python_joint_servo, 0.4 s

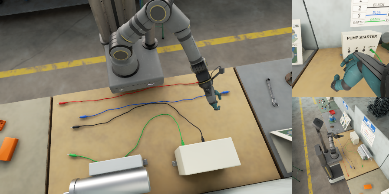R joints -83 33 -19 116 76 -30 28, 364 416 111, 29 67 -68, 90 -43 -4, 18, tips 14 18 91, 14 61 92, 5 37 62. Torso joints 573. Base. Camera 617 31 918, -41 5 -91, 19 98 -3
arm.servo_j([-1.443, 0.578, -0.335, 2.026, 1.334, -0.525, 0.483])
arm.gripper.move(0.018)
arm.move_thumb(0.014, 0.018, 0.091)
arm.move_index(0.014, 0.061, 0.092)
arm.move_middle(0.005, 0.037, 0.062)
torso.move(0.573)
base.move(0.000, 0.000, 0.000)

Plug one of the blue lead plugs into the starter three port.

arm.servo_j([-1.325, 0.630, -0.208, 2.086, 0.622, -0.569, 0.933])
arm.move_thumb(0.013, 0.018, 0.091)
arm.move_index(0.013, 0.061, 0.092)
